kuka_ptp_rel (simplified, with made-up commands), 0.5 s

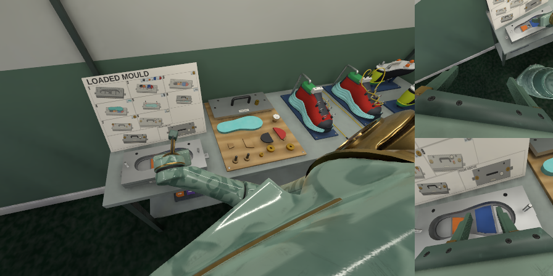R joints 11 8 -38 111 5 -107 -88, 455 -147 60, 65 -29 -70, -40 -92 1, 54. L joints 37 105 -8 137 -98 78 -36, 364 324 399, 53 -20 -83, -77 -53 -36, 110. Torso joints 390. Base. Head -37 52. Camera 108 -45 590, 49 -37 -79, -60 -80 0

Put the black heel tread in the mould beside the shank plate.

R: PTP_REL {A1 -1.95, A2 1.33, A3 3.40, A4 7.30, A5 3.35, A6 -4.15, A7 -2.77}
R: GRIP(68.9)
L: PTP_REL {A1 -0.04, A2 0.03, A3 0.19, A4 0.13, A5 0.00, A6 0.05, A7 0.14}
